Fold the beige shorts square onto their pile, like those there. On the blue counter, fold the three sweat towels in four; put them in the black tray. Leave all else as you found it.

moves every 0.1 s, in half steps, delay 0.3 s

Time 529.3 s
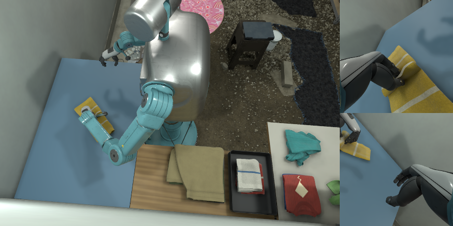C566 R415772455485599498402485488046t515516624i521578625m504577625e510745489 L390798379500600500562500421005t516472625i521451625m505451625e453732309

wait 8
L500494500
L500484500
L500470498t503466487
L500456500500502500500m501511494
L498450502500502502500
L497450503503500503500
L495452505505500503500
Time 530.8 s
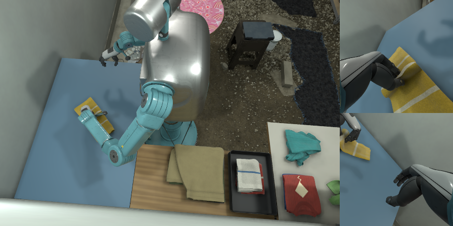C566 R415772455486599498402485488046t515516624i521578625m504577625e510745489 L391793379500600500562500421005t515471625i521451625m504451626e452731307

L492454510507500503500
L491454514505500503500
L487454515505500505500
L487456517505500505500
L487458517505500503500
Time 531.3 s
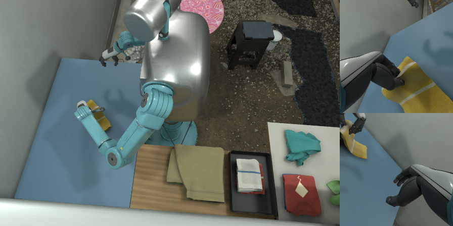C566 R415772455486599498402485488046t515516624i521578625m504577625e510745489 L389781381497600504561504421005t516471625i521451625m505451626e451728305

L486458519505500503500
L482458522505500505500
L481462525507500505500
L479464527507500505500
L479470527507500505500
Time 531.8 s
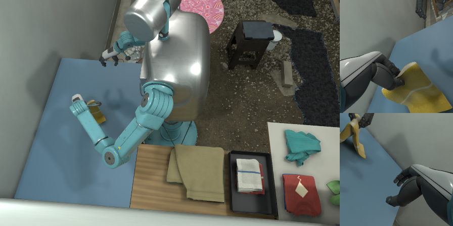C566 R415772455486599498402485488046t515516624i521578625m504577625e510745489 L385768386493599508561511422005t516471625i521451625m505451626e447727307

L478472529507500505500
L476474532505500505500
L475476534505500505500
L473480534505500505500
L473482536505500505500
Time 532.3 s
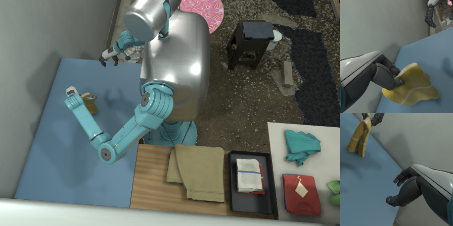C566 R415772455486599498402485488046t515516624i521578625m504577625e510745489 L380761393490599514561517422005t516471625i522451625m505451626e443726312

L473482536505500505500
L471486537505500505500
L471488537505500505500
L473490536505500503500
L478492529505500503500
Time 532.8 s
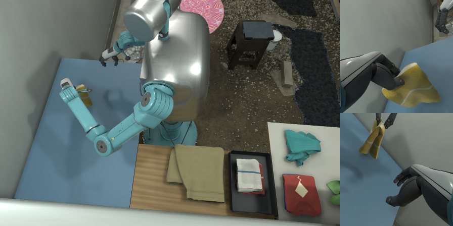C566 R415772455486599498402485488046t515516624i521578625m504577625e510745489 L372755403486597518560523423005t516471625i522451625m505451626e438724321

L484494520
L490498510
hold
hold
hold
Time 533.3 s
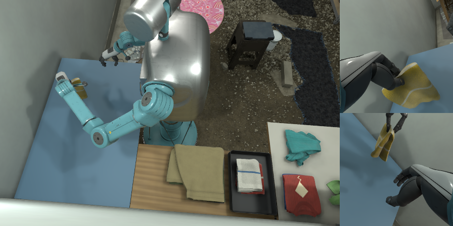C566 R415772455486599498402485488046t515516624i521578625m504577625e510745489 L366753410483596521559527424005t516471625i522451625m505451626e434723328

hold
hold
hold
hold
hold
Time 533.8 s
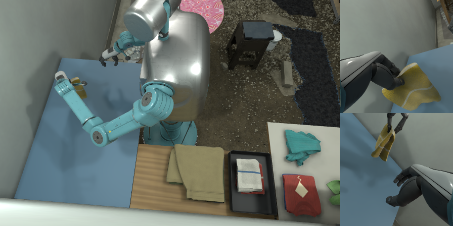C566 R415772455486599498402485488046t515516624i521578625m504577625e510745489 L366754411483596521559527424005t516471625i522451625m505451626e434723328

hold
hold
hold
L500506500502500502500
L502516500505500503500
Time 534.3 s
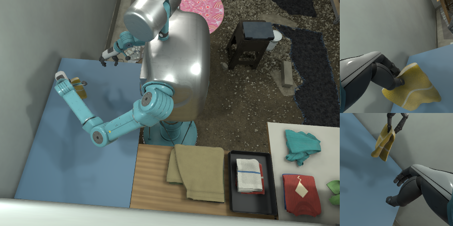C566 R415772455486599498402485488046t515516624i521578625m504577625e510745489 L366754411483596521559527424005t516471625i522451625m505451626e434723328

L502526498508500507500
L503534493510500508500
L506536491515500511500
L509534486517500513500
L514528479517500513500
L517520474515500513500
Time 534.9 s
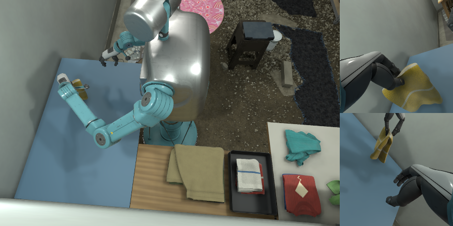C566 R415772455486599498402485488046t515516624i521578625m504577625e510745489 L366759410479594527558534426005t516470625i522450625m505451626e439728325

L520516469515500511500
L520514467514500509500
L520516469512500510500
L520518471513500512500
L521520473515500511500
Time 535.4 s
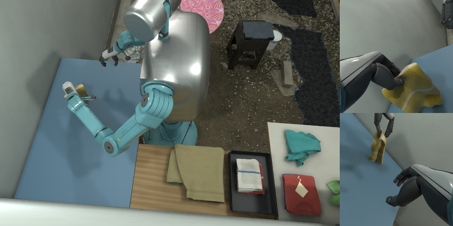C566 R415772455486599498402485488046t515516624i521578625m504577625e510745489 L370765404469586540553550432005t516470624i522450626m505451626e448732316

L519520475512500510500
L517520474512500508500
L516522472512500508500
L515524466512500510500
L519524473512502510500
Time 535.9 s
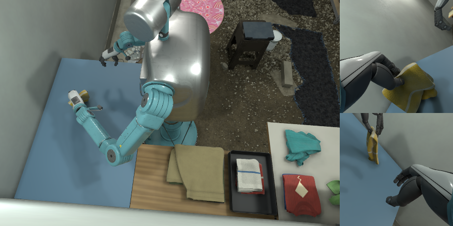C566 R415772455486599498402485488046t515516624i521578625m504577625e510745489 L375770397462578549548562438005t516470624i522450626m505450626e448726305

L519522475510502508500
L517524476510500508500
L517526476509500506500
L518526478508500507500
L518526478508500507500
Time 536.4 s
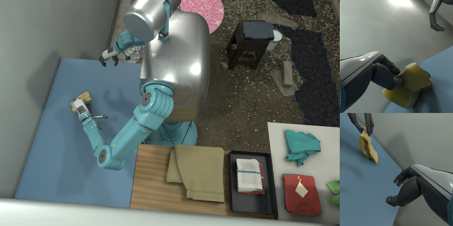C566 R415772455486599498402485488046t515516624i521578625m504577625e510745489 L379775390456570557543572445005t516470624i522450626m505450627e446721301

L515526476508500507500
L515528476508500507500
L513526477508500507500
L516528478507500505500
L513528477507500505500
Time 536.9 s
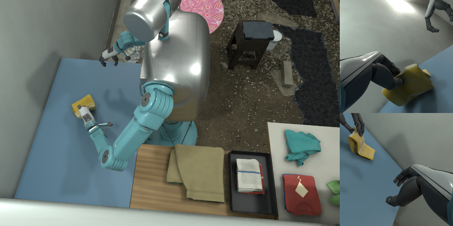C566 R415772455486599498402485488046t515516624i521578625m504577625e510745489 L383782384452563561538578451005t516469624i522450626m505450627e449724302

L513526477
L513526477503500503500
L510522481503500503500
L507516486
L503508493
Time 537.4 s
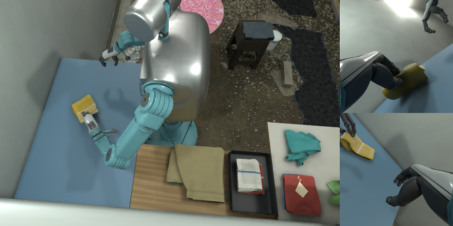C566 R415772455486599498402485488046t515516624i521578625m504577625e510745489 L387789378450557565535582455005t516469624i522450626m505450627e451728304

hold
L500500500
hold
hold
L500500500500500498500t503469488i497522489m500512493
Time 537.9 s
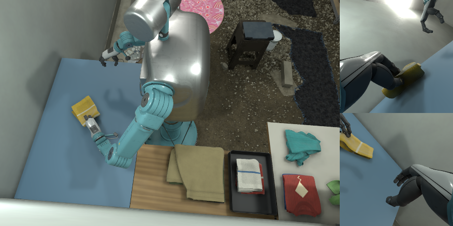C566 R415772455486599498402485488046t515516624i521578625m504577625e510745489 L388792375449556565534583456005t516469624i522450626m505450627e452729305

L500500500497500497500t501481493i498509495m499501496
L500500500495500495500t500501499i500486501m499488499
L500500498493498495500t500514500i500476500m501475499
L500500498493498495500t500518500i500478499
L500500500493500495500t500517500i500481498m501485499
L500500500495500495500t500507500i500492499m500492499
L500500500495500495500t500501500m500496500
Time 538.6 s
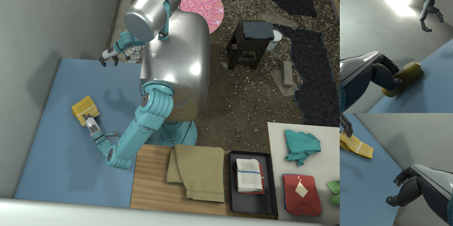C566 R415772455486599498402485488046t515516624i521578625m504577625e510745489 L388792375451561562537580452027t516475624i521433626m504433626e452727303

L500500498493500495500
L500500500493500495500
L500500500495500495500
L500500500495500495500
L500500498
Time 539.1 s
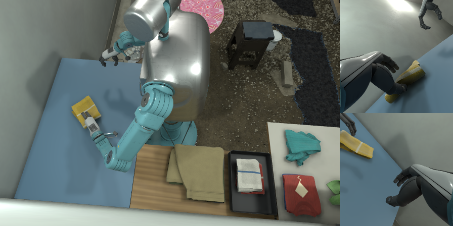C566 R415772455486599498402485488046t515516624i521578625m504577625e510745489 L388792375454566559541575448049t516485624i521421625m504422625e452725300

hold
hold
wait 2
L503500497498500498500
L507498492495500497500
L511498485492500493500
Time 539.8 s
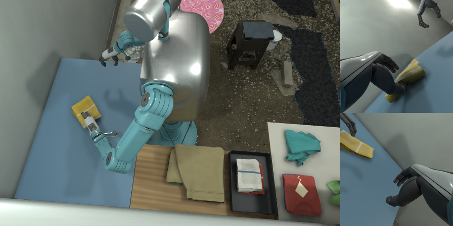C566 R415772455486599498402485488046t515516624i521578625m504577625e510745489 L388792375455569557543572446049t516485624i521421625m504421625e451724299

L513496483488500490500
L513492483483500487500
L509488486481500486500
L505488493478500482500
L498486502478500482500
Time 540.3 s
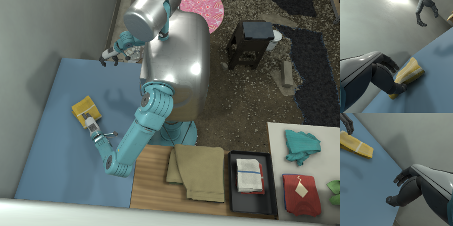C566 R415772455486599498402485488046t515516624i521578625m504577625e510745489 L392791370461578549549562438049t516485624i521421625m504421625e453720293

L497484505480500484500
L499484513485502487500
L498484511485502489500
L497486505487502488500
L495488497488500490500e525530513
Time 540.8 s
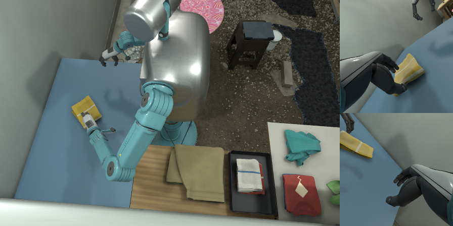C566 R415772455486599498402485488046t515516624i521578625m504577625e510745489 L392788371473590534555543429049t516485624i521421625m504421625e457719289

L494490499491498494500e515520511
Le508510507
L498498500
hold
R500500500
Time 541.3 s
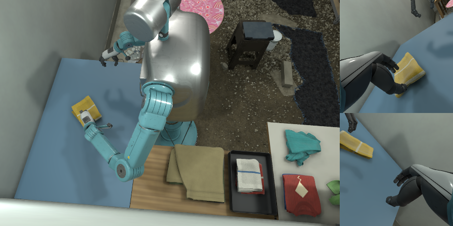C566 R415772455485599498402485488046t515516624i521578625m504577625e510745489 L391786371479594527558534426049t516485624i521421625m504421625e463726292

hold
hold
L500500502
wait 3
L499504504498500498500
L496508511495500495500
L495514513492500493500
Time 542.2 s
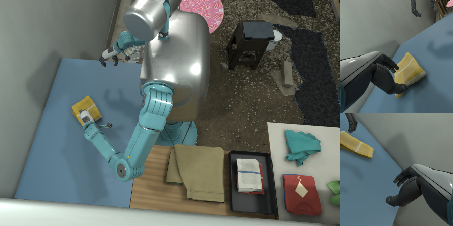C566 R415772455486599498402485488046t515516624i521578625m504577625e510745489 L391786371479594527558534426049t516485624i521421625m504421625e463726292

L495518513490500492500
L494524509
L495526507
L497530505
L498528502
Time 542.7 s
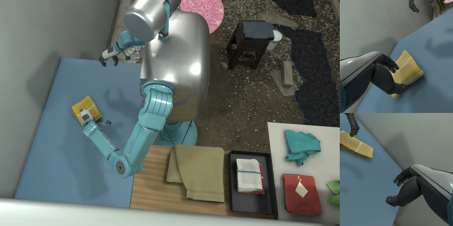C566 R415772455486599498402485488046t515516624i521578625m504577625e510745489 L390790374484596521560526424049t516485624i521421625m504421625e461729297

L498522500
L500516500
L500508502
hold
hold
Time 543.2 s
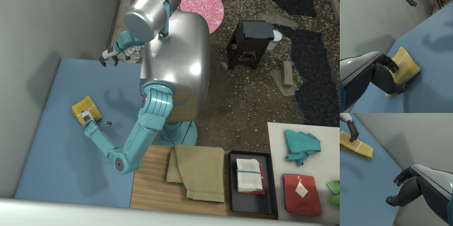C566 R415772455486599498402485488046t515516624i521578625m504577625e510745489 L390796375484596521560526424049t516485624i521421625m504421625e460730300

hold
L500502498t500495500i500505500m500505500
L501502496
L503502495t500495500m500505500
L503502495t499496500i500504500m500505500
L503502495i500504500m500505500
Lt500497501m500505500
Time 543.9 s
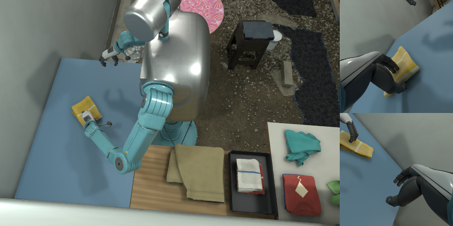C566 R415772455486599498402485488046t515516624i521578625m504577625e510745489 L390797374484596521560527424041t516481624i521425625m504425625e460730300

L503502497t500497500i500504500m500506499
L503502495t500496500i500504500m500506499
L503504495t500495500i500504500m500506500
L503504495498502498500i500504500m500505500
L503504495t500496500i500504500m500505500
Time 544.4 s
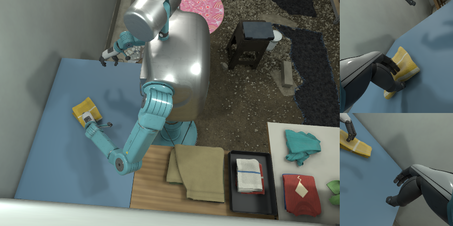C566 R415772455486599498402485488046t515516624i521578625m504577625e510745489 L391797373484596521560527424032t515477624i521430625m504431625e460730299

L503502495t500495500i500505500m500506500
L505504495t500494500i500505500m500506500
Lt500494500i500506500m500507499
L503506495t500494500i500507500m500508499
L505506495t500494500i500507500m500503499
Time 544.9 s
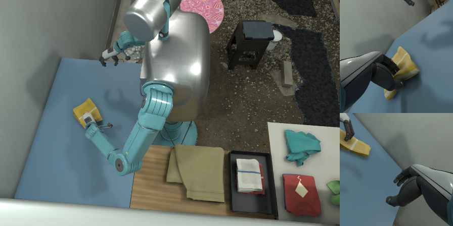C566 R415772456486599498402485488046t515516624i521578625m504577625e510745489 L391797372484597520559526423021t515472625i521434626m504437626e460729298

L505508493t499493499i500508499
L505508493t500492499i500510499
Lt500494499i500505499
L503508497t501487496i499512496m500507498
Lt502476491i499519492m500511496
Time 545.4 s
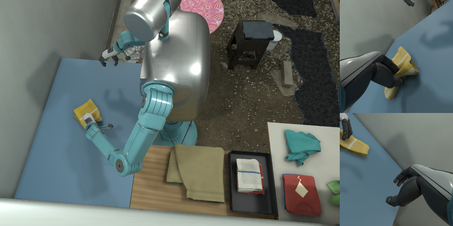C566 R415772456486599498402485488046t515516624i521578625m504577625e510745489 L392797371484596521559526424014t515467625i521438627m504439626e461729297

Lt504468486i498525489m500514494
Lt504470486
hold
hold
L504506499
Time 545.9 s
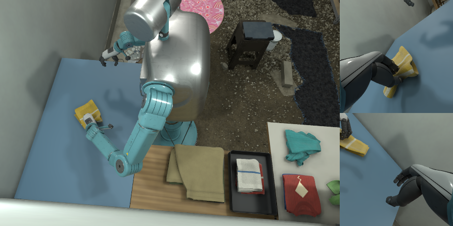C566 R415772455486599498402485488046t515516624i521578625m504577625e510745489 L392797371484596521559526424006t516463624i524443626m504442626e461729297

R500496500 L504498499
R500490500 L504486499
R500486500 L500470502
R500482500 L497456505500498500500
R500482502 L492450512500496500500
R500482502 L487452517
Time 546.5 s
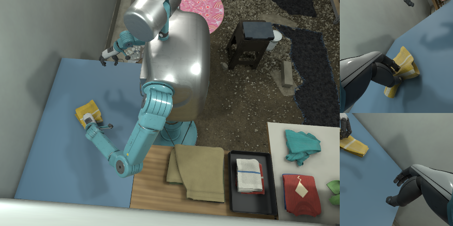C566 R415770455486599498402485488046t515516624i521578625m504577625e509745489 L392794371485597520559525423005t516463624i525444626m503442626e461728296

R498482502 L484454522500498500500
R498482500 L482456522500498500500
R500482500 L484456522500498500500
R500482502 L484458522500498500500
R500482502 L485456524500496500500
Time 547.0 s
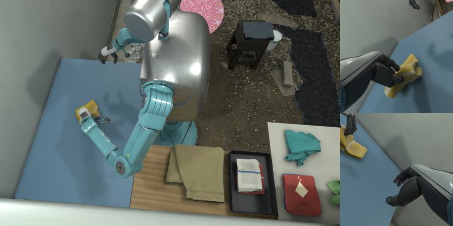C566 R415766456485599498402485488046t515516624i521578625m504577625e508745490 L389782375484597520561525425005t516463624i525444626m503442626e460728297

R500484502 L485458524500496500500
R500484500 L485458524500494500500
R498484500500500502500 L482456522500490500500i494520491
R498482500 L482458522500490500500
R498482500 L483458524500490500500
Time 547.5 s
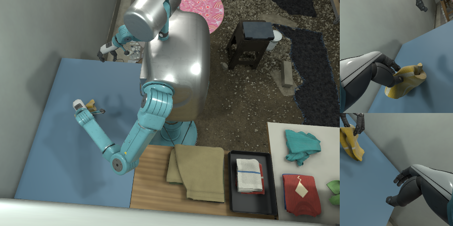C566 R415761456485599498402485488046t515516624i521578625m504577625e506745490 L385771381484597519564525427005t516463624i525444626m503442626e456729301

R498484500 L483458524500490500500
R497484503500502502500 L485458526500490500500
R497482503 L487458525500492502500
R498482500498500502500 L489458527500490502500
R498482500498500502500 L494458528500486500500
